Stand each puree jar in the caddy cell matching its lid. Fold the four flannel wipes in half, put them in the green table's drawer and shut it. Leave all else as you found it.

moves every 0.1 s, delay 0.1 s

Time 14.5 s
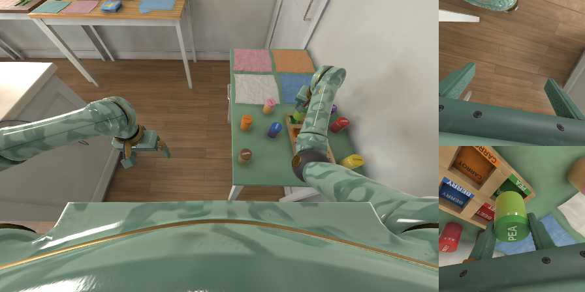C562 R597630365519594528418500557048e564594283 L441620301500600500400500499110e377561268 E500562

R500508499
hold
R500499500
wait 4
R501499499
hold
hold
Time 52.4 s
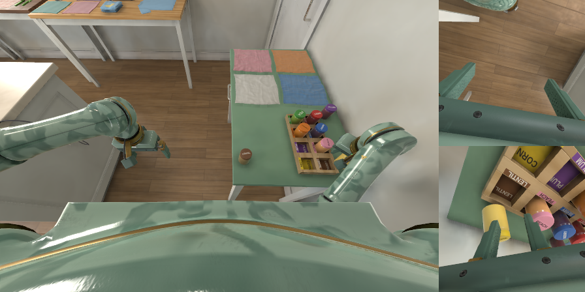C562 R614628307524594525427500569038e565611241 L441620301500600500400500499110e377561268 E500562

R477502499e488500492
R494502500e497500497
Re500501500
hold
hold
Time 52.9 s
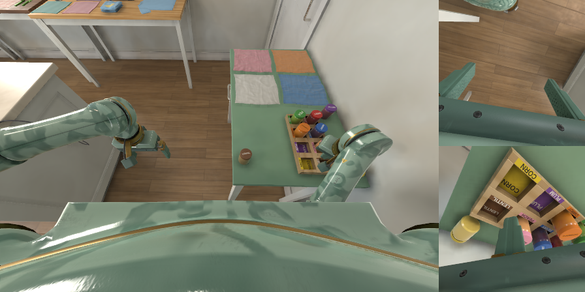C562 R603629307522594526423500564000e559611237 L441620301500600500400500499110e377561268 E500562

R501499499499497500510
R503499499497493500500
R504499498495488500500
R505499498494485500507
R506499497494483500500e533498495
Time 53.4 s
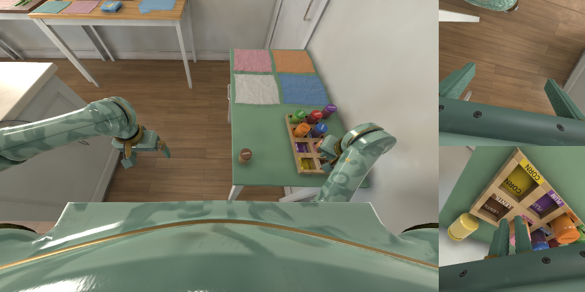C562 R604629307520595524417503556010e564611237 L441620301500600500400500499110e377561268 E500562

R506499497493483500507
R505499498493483501500
R505498498493483501507
R506498497494483500500
R506498497494483500507
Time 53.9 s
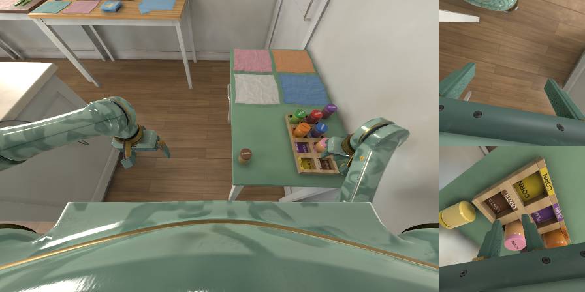C562 R606628306513598518404508528031e581609235 L441620301500600500400500499110e377561268 E500562

R506498497494483500500
R506498498493484500507
R506499497493484501500e529487499
R507498497494483501507e528486499
R507498497494483500500e524487500
